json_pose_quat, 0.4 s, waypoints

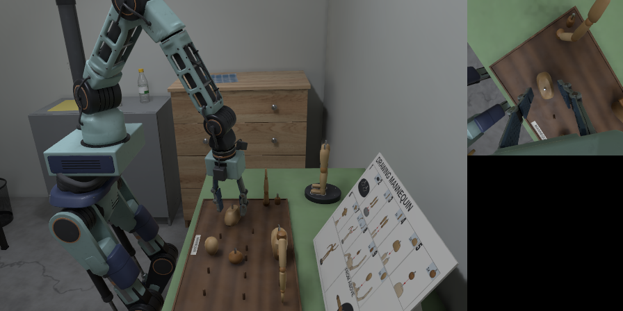R 428 -118 62, 5 17 -99, 96 -30 0, 62. Base. Camera 531 -1087 630, -8 92 -38, 100 7 -4
{"arm": {"position": [0.428, -0.118, 0.062], "rotation": [0.053, -0.802, -0.591, -0.068], "gripper": 0.062}, "base": [0.000, 0.000, 0.000]}

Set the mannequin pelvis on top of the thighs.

{"arm": {"position": [0.431, -0.113, 0.036], "rotation": [0.052, -0.804, -0.588, -0.068]}}
